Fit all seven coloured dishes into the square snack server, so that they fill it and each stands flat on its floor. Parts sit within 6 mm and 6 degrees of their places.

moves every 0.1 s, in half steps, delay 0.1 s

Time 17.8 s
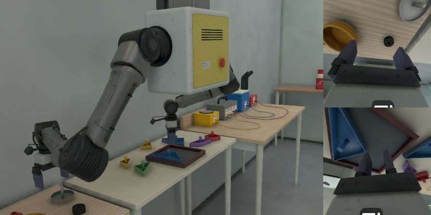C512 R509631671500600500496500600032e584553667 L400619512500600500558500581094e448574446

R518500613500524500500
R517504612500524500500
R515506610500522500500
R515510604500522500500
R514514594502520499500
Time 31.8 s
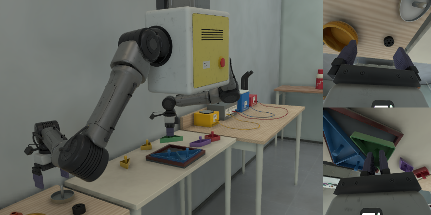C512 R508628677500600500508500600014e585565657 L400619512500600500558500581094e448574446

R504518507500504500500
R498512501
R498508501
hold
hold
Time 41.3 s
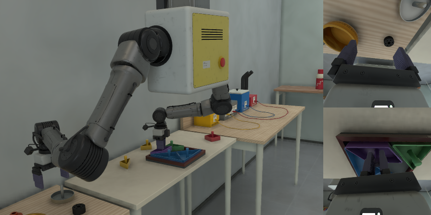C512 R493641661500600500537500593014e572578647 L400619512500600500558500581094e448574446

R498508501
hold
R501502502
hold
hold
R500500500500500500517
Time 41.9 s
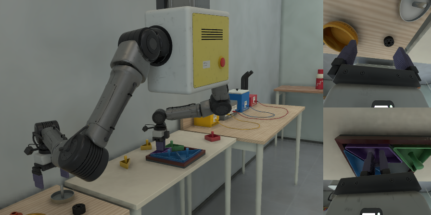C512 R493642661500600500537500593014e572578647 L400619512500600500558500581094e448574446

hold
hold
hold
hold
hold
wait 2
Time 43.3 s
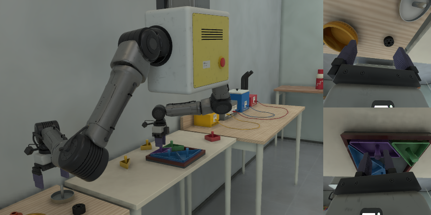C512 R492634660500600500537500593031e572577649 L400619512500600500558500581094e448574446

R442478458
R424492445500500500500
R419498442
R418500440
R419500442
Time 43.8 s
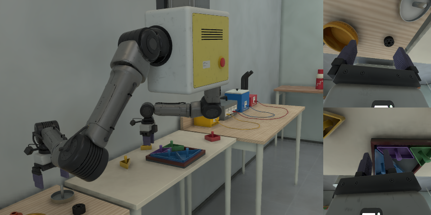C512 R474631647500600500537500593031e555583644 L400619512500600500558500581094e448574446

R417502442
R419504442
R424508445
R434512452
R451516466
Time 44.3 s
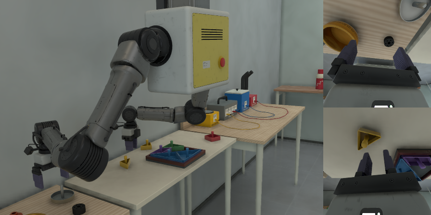C512 R453632633500600500537500593031e535586635 L400619512500600500558500581094e448574446

R471518479
R489514491
R497510497
hold
hold
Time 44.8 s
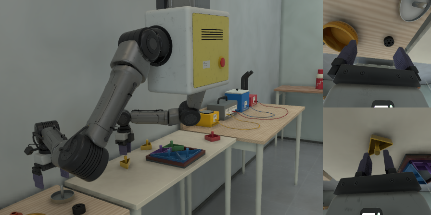C512 R449636630500600500537500593031e531587632 L400619512500600500558500581094e448574446

hold
R501514502
R501526502
R500536500
R499536498500500500477
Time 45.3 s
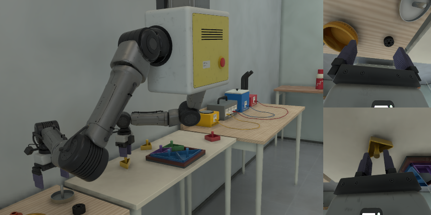C512 R449640630500600500537500593031e531587631 L400619512500600500558500581094e448574446

R499530498
R500520500
hold
R500502500
hold
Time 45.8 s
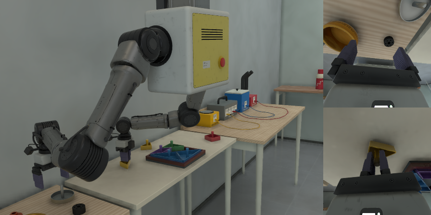C512 R449645630500600500537500593014e530588630 L400619512500600500558500581094e448574446

hold
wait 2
R509482504500498500500
R521462509500494500500
R543440519500486500500
R560426529500478500500
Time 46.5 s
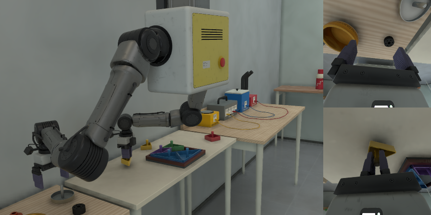C512 R454638632500600500533500595014e535587634 L400619512500600500558500581094e448574446

R572426534500474500500
R576440534500474500500
R578464534499474498500
R578486534499472498500
R576498534500474500500
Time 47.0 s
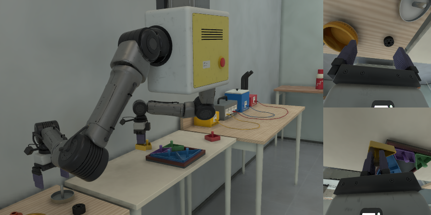C512 R473625640500600500509500600014e555581646 L400619512500600500558500581094e448574446

R578500534500474500500
R576500534500474500500
R576500534500474500500
R576500532499474498500
R578500532499474498500
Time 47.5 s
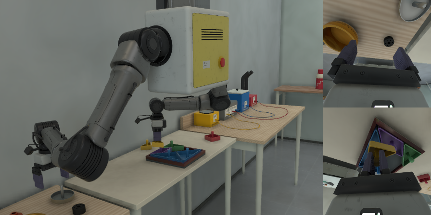C512 R494625649500600500485500599014e575571655 L400619512500600500558500581094e448574446

R576500534500474500500
R576500534500474500500
R576502534500474500500
R576502532500474500500
R578506532500474500500
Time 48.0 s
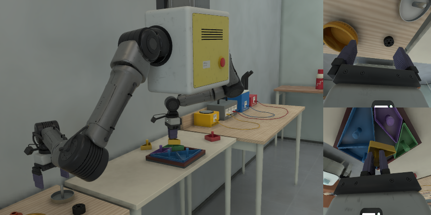C512 R514625658500600500462500592014e592555662 L400619512500600500558500581094e448574446

R576510534500474500500
R574514533500474500500
R569516530500476500500
R557516523499480498500
R540516518499486498500
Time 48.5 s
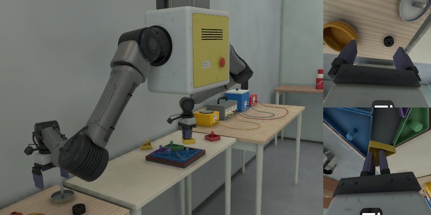C512 R532629666500600500442500582014e601538665 L400619512500600500558500581094e448574446

R521516509500492500500
R509516502
R502512499
R498506501
R498502501
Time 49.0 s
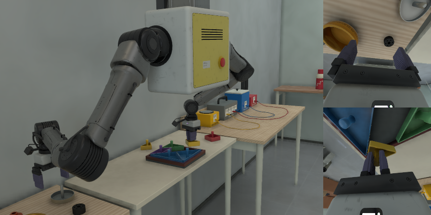C512 R535632667500600500440500580014e602538665 L400619512500600500558500581094e448574446

hold
hold
R500512500
R498524501
R498526501
R500524500
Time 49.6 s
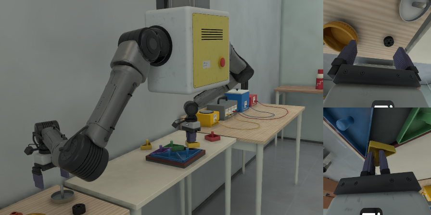C512 R535635667500600500440500580014e601542664 L400619512500600500558500581094e448574446

R501522502
R502522501
R506518500
R510516499
R508512500
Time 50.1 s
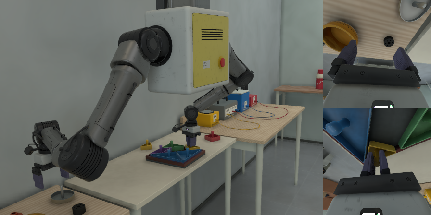C512 R536641667500600500440500580014e601545662 L400619512500600500558500581094e448574446

R502510501
R501506502
hold
hold
R500502500500500500518
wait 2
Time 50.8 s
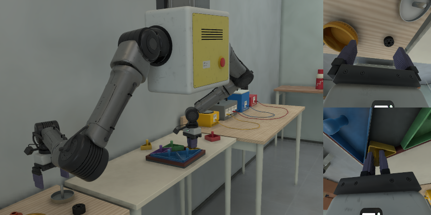C512 R536642667500600500440500580014e600546662 L400619512500600500558500581094e448574446

hold
hold
hold
hold
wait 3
R500484500
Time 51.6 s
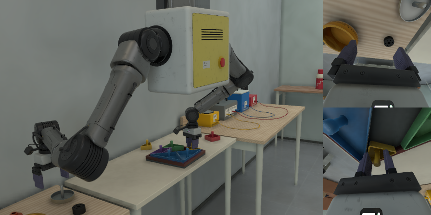C512 R536643667500600500440500580032e600546662 L400619512500600500558500581094e448574446

R500468500
R495452504500502500500
R484448509500504500500
R456460521500510500500
R428478533500516500500
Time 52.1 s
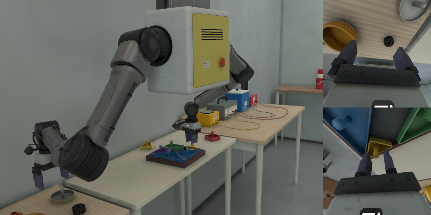C512 R534633669500600500441500581032e600540665 L400619512500600500558500581094e448574446

R409492538498520501500
R402498542500522500500
R401500545500524500500
R401500545500524500500
R401500545500524500500
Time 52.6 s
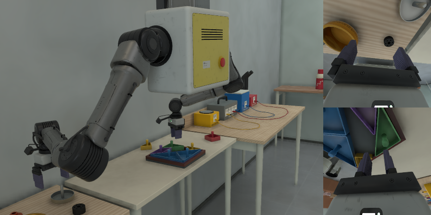C512 R510631679500600499458501591032e583557664 L400619512500600500558500581094e448574446

R401500545502524499500
R401502545502522499500
R402506544500522500500
R408510543501522502500
R419514538502520501500
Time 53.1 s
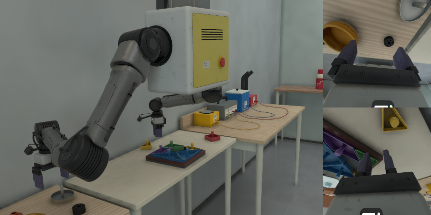C512 R484632691500600499478501598032e555566663 L400619512500600500558500581094e448574446

R443516527502514499500
R463516517502508499500
R484514509
R497510503
hold
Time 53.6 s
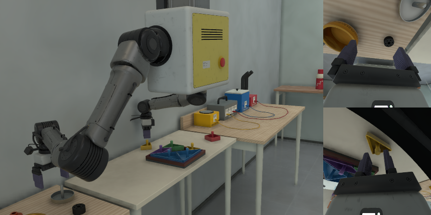C512 R472635697500600500487500599032e543568662 L400619512500600500558500581094e448574446

R502502499
hold
hold
R500514500
R502526501
R502534499
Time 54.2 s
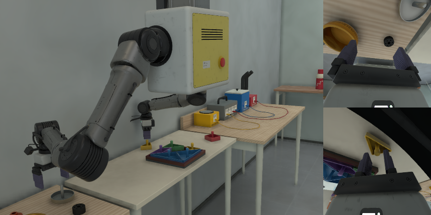C512 R473638697500600500487500599032e542568661 L400619512500600500558500581094e448574446

R502536499500502500476
R500530500
R500520500500500500500
hold
R500502500
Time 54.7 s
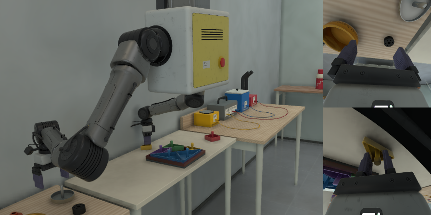C512 R473645697500600500488500599020e540570659 L400619512500600500558500581094e448574446

hold
hold
hold
hold
R507482494
R515462485
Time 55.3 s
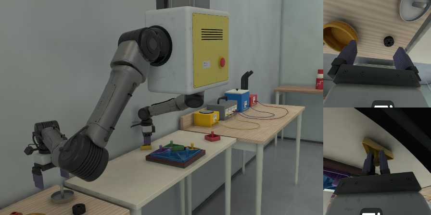C512 R473645696500600500488500599014e541570659 L400619512500600500558500581094e448574446

R533438470
R549426453498498501500
R556428442
R560440439
R558464440499498498500
